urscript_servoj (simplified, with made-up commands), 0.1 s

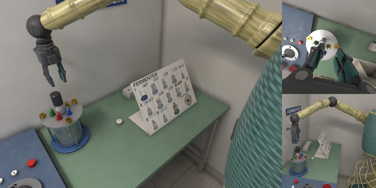R joints 115 3 42 61 -42 -68 52, 934 26 344, 0 0 -100, -26 -97 0, 41. Torso joints 748. Base. Camera 208 408 784, 46 -66 -59, -83 -56 -2
servoj([2.0066, 0.0582, 0.7277, 1.0696, -0.7361, -1.1784, 0.9050])
rq_move(161)
set_torso([0.748])
set_base([0.000, 0.000, 0.0000])

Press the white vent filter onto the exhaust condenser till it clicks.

servoj([2.0552, 0.1287, 0.7005, 1.2224, -0.7531, -1.1148, 0.9312])
rq_move(153)
set_base([0.000, 0.000, 0.0002])
